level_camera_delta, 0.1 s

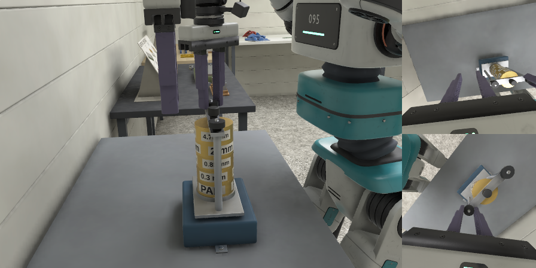R 15 215 816, 0 100 0, -79 0 -61, 30. L -53 147 570, 0 100 0, -5 0 100, 44. Base. Camera 473, -1 34 94, 100 4 0

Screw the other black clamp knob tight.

R500500501500501500514 L500500500 B500500500
